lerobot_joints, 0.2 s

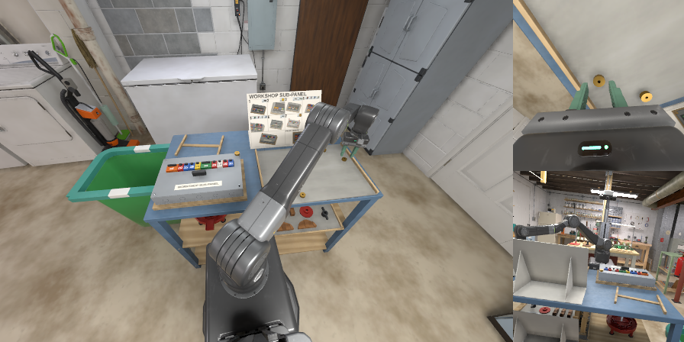R joints 50 72 27 0 81 -25, 489 -612 54, 0 0 -100, 42 91 0, 38. Torso joints 457. Camera -90 -18 667, 66 -12 -74, -18 -98 0
{"j1.pos": 50.0, "j2.pos": 72.3, "j3.pos": 26.8, "j4.pos": 0.0, "j5.pos": 80.7, "j6.pos": -25.2, "grip.pos": 35, "t1.pos": 456.9}

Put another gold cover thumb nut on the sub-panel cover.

{"j1.pos": 49.9, "j2.pos": 72.3, "j3.pos": 26.7, "j4.pos": -0.1, "j5.pos": 80.9, "j6.pos": -24.9, "grip.pos": 35, "t1.pos": 456.9}
